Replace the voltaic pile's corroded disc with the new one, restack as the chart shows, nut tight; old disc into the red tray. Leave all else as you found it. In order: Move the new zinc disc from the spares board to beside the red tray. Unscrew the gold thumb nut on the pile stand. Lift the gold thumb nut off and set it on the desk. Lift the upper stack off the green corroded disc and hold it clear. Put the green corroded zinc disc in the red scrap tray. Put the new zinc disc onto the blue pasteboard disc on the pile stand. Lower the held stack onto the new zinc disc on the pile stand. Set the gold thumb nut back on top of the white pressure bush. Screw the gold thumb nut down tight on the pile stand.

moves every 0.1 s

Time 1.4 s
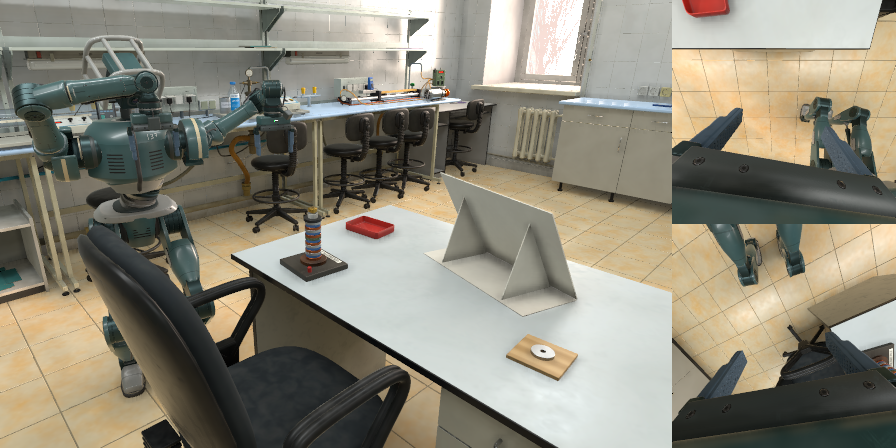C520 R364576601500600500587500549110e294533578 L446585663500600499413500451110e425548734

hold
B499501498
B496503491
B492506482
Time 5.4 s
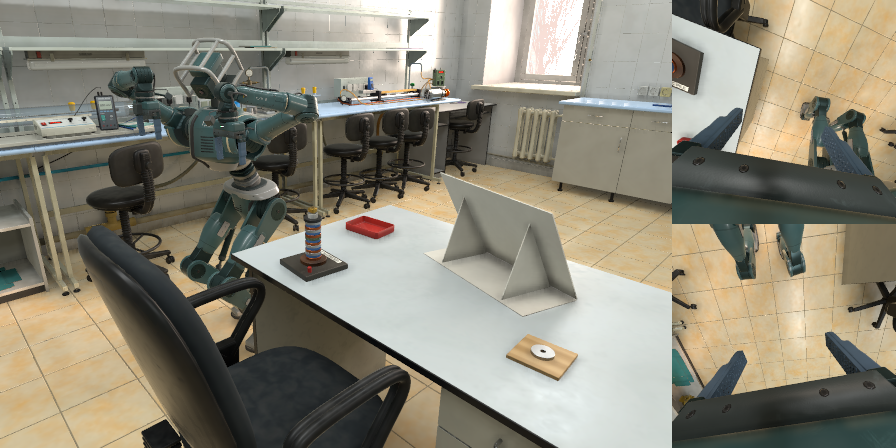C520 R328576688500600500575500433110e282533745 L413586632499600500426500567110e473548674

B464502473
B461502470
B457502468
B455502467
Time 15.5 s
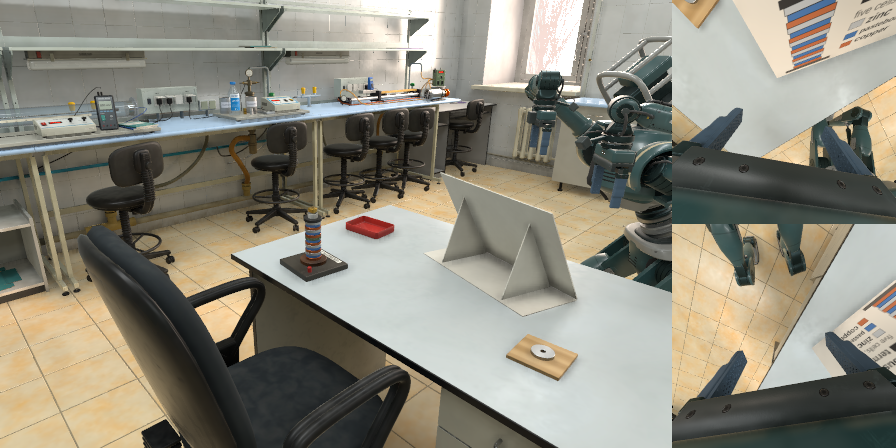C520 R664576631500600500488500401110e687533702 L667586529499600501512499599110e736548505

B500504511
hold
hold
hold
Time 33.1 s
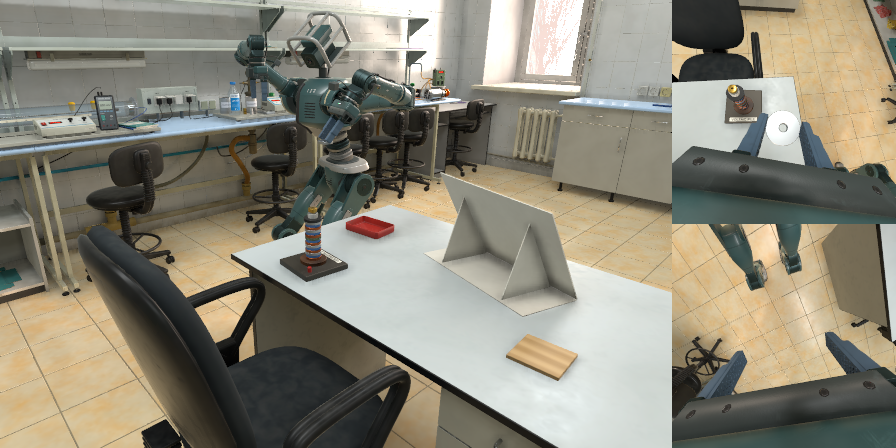C520 R418548751500600499551500414110e395506822 L491565616444579474458500591044e560541692

B532495540
B538494547
B543494553
B547494560
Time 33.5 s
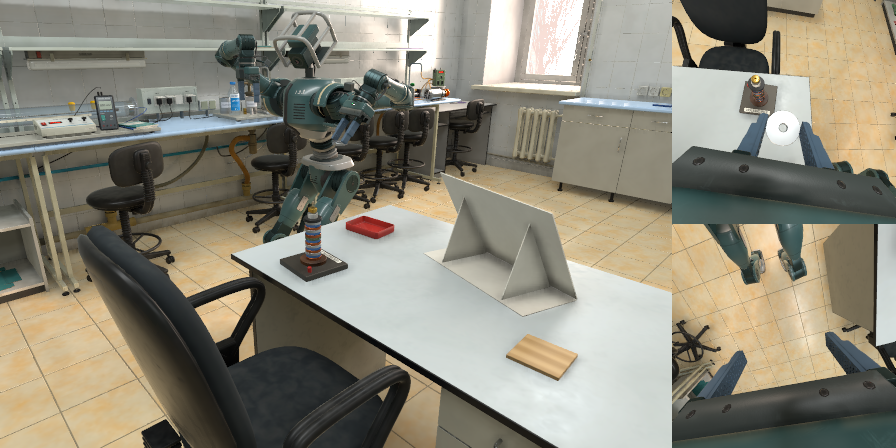C520 R411548733500600500564500423110e378506802 L503565611449579466445500584044e560541696

B552494565
B555493569
B558493573
B561493577
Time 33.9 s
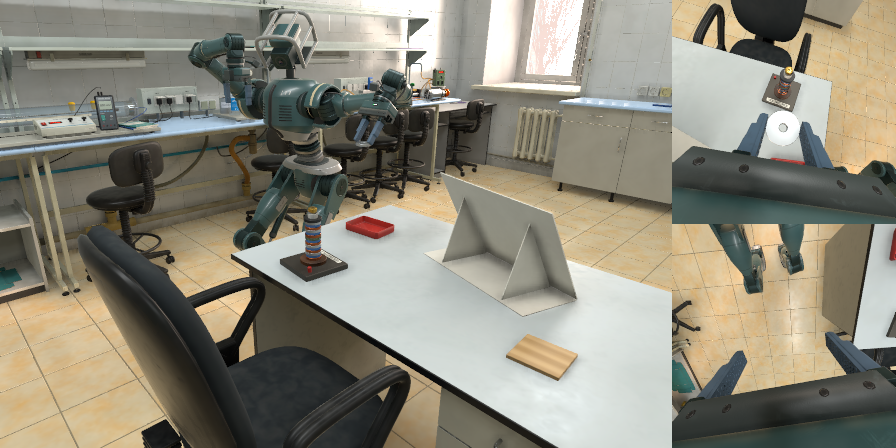C520 R405548707500600500579500439110e359506768 L523565608457579456428500569044e559541703

B563493579
B564493580
B564493580
B564493580
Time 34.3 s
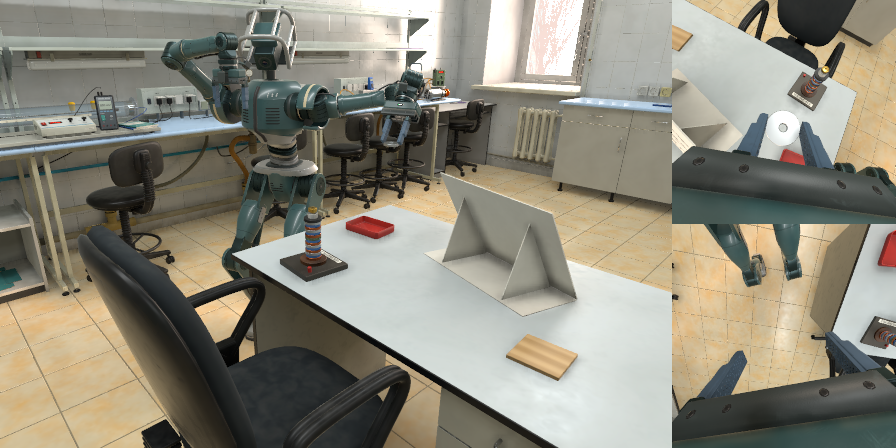C520 R406548676500600500592500460110e346506724 L544565609469579447413500550044e557541710

B563493580
B562493578
B560493575
B557493571
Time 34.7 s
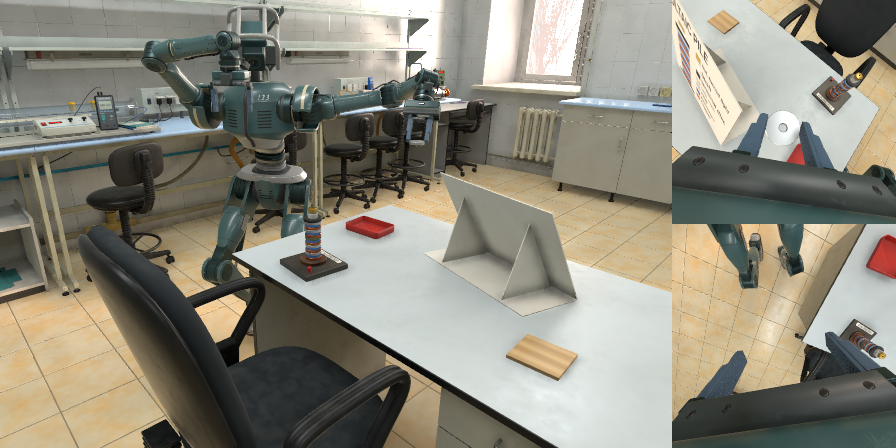C520 R415548647500600500599500483110e345506679 L565565615483579441404500528044e552541716

B553494567
B549494562
B544494556
B539495550
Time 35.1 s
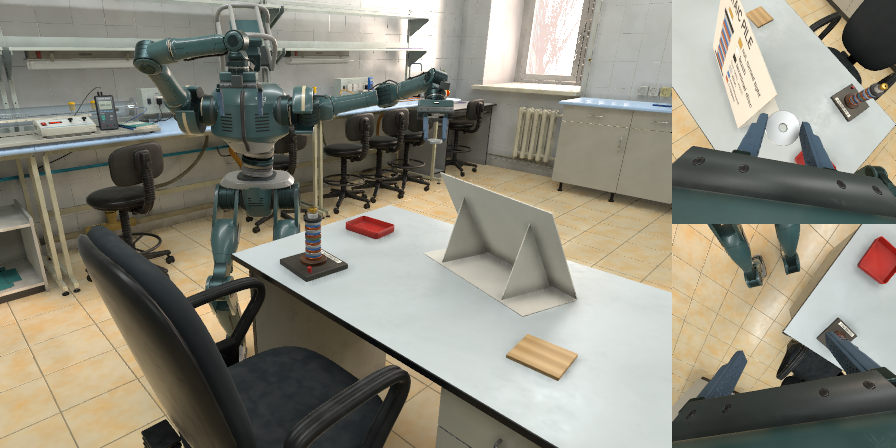C520 R426548627500600500600500501110e352506644 L579565623494579439400500509044e548541721

B534495543
B529495536
B523496528
B516498520
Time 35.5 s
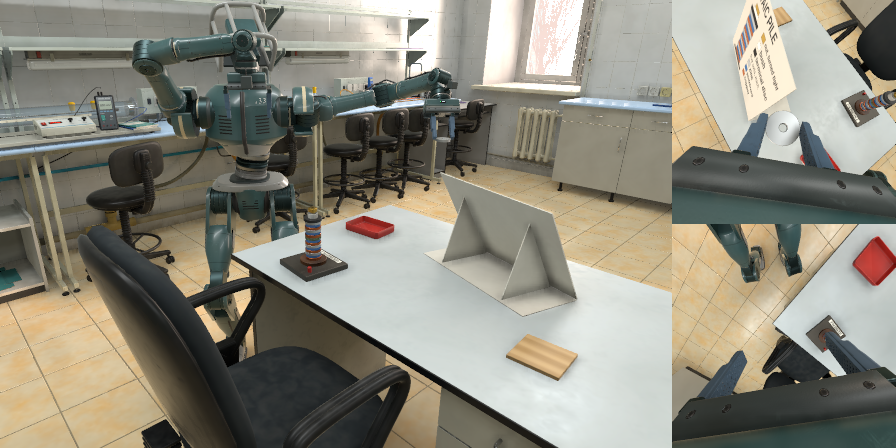C520 R434548616500600500599500512110e359506624 L586565628501579439400500499044e545541722

B509499512
hold
hold
hold
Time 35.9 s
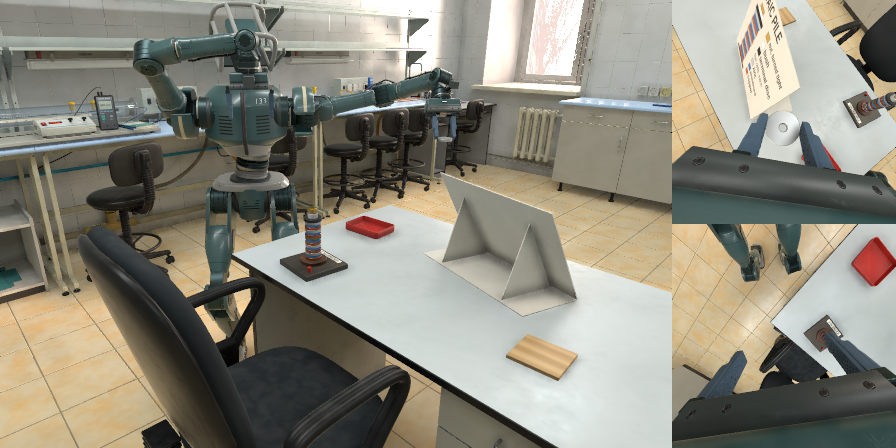C520 R435548615500600500599500513110e361506620 L587565630501579438400500498044e545541723

hold
hold
hold
L499500500
L494505500500502500500
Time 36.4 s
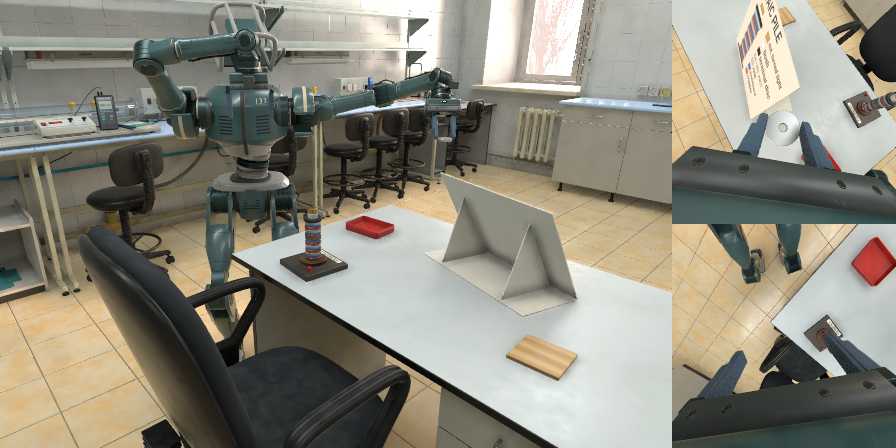C520 R435548615500600500599500513110e361506620 L587565629501579439400500498044e545541723

L487512499500505500500
L476521498500510500500
L468528498500513500500
L464532498500514500500
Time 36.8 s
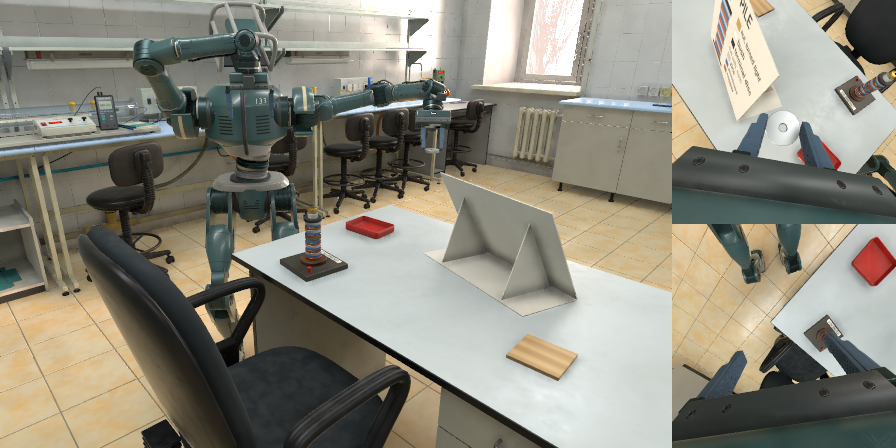C520 R435548615500600500599500513110e361506620 L576576628492579439401501514044e543541726

L462534498500515501500
L461535498500516501500
L461535499500516500500
L460535499500516500500
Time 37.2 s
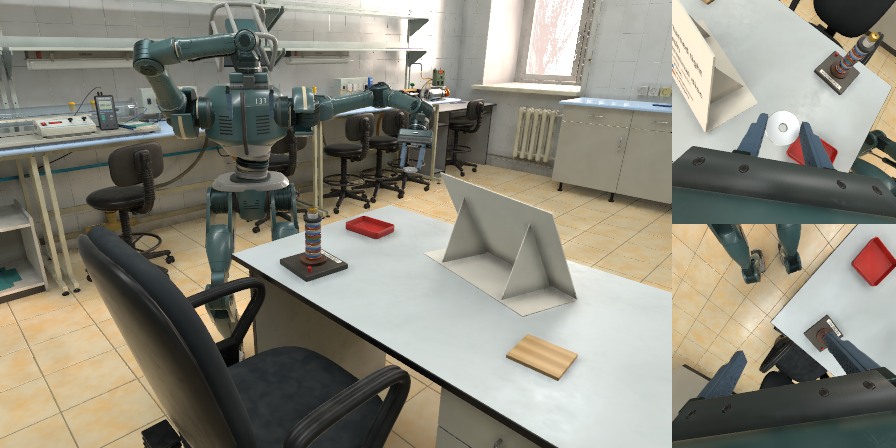C520 R435548615500600500599500513110e361506620 L558592628478579443407500537044e543542729

L461534499500515500500
L461534498500515501500
L461534498500516501500
L462535499500516500500
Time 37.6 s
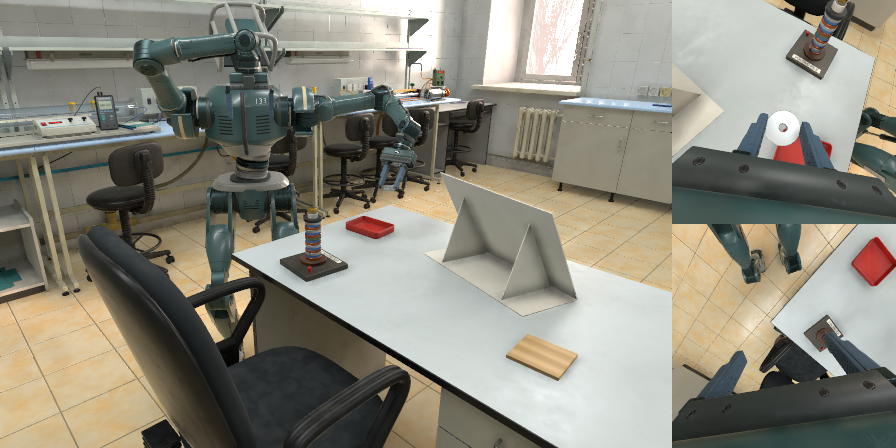C520 R435548615500600500599500513110e361506620 L541607626464579450419500558044e544544726

L462535500500515500500
L462534499500515500500
L462534499500515500500
L462535499501515500500
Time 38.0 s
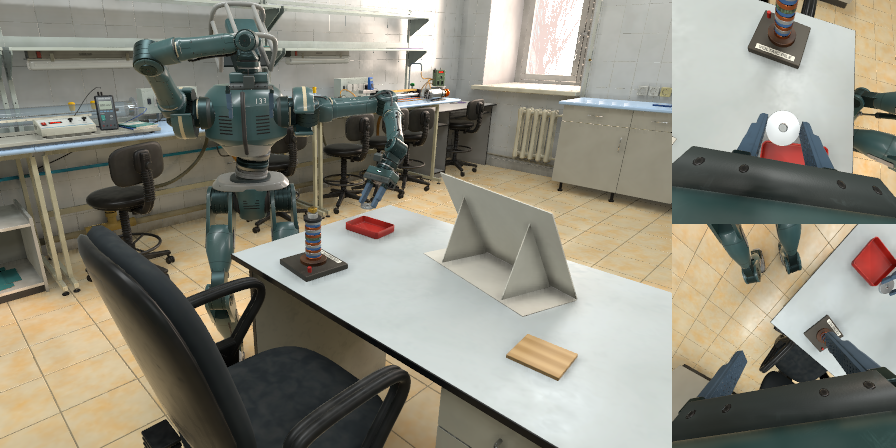C520 R435548615500600500599500513110e361506620 L524623626453579460434500575044e547548718

L463534500500515500500
L466531500500514500500
L470527500500512500500
L480519500500509499500
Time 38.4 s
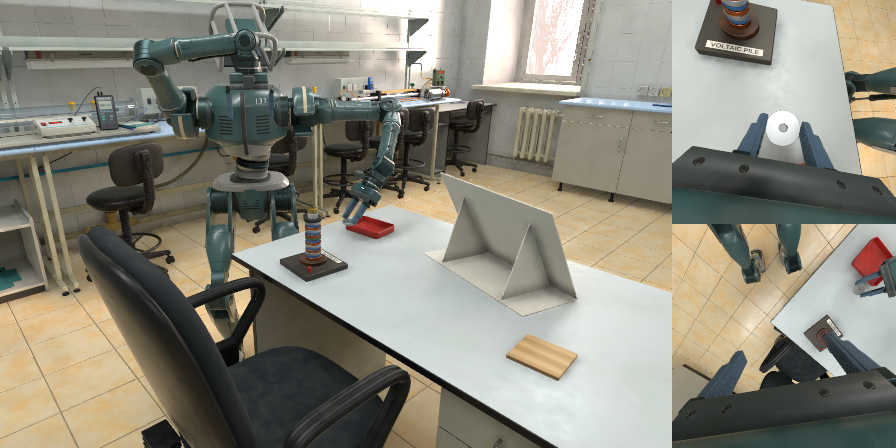C520 R435548615500600500599500513110e361506620 L510636626446579470451500587044e550554707

L489510500500505500500
L495504500500502500500
hold
hold
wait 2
